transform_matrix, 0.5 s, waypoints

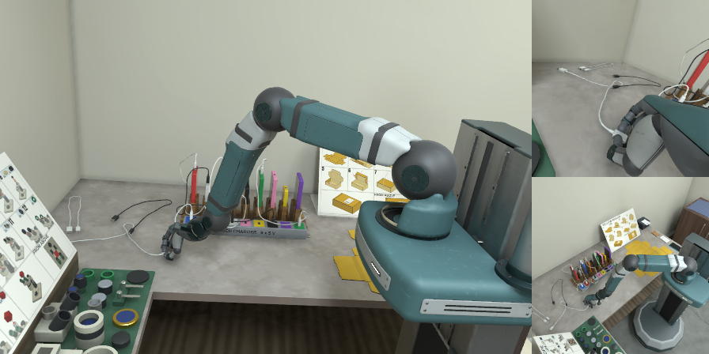R 579 -390 -4, 44 12 -89, 35 -93 5, 2, tips 19 34 106, 19 57 108, 7 45 63. Base. Camera 425 738 707, -10 -93 -37, -99 6 10
matrix: 0.826 0.353 0.440 0.579 0.337 -0.934 0.117 -0.390 0.452 0.052 -0.891 -0.004; gripper: 0.002; thumb: 0.019 0.034 0.106; index: 0.019 0.057 0.108; middle: 0.007 0.045 0.063
base: 0.000 0.000 0.000

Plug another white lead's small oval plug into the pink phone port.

matrix: 0.782 0.589 0.203 0.576 0.585 -0.806 0.085 -0.388 0.214 0.052 -0.976 -0.006; gripper: 0.000; thumb: 0.018 0.039 0.104; index: 0.020 0.050 0.105
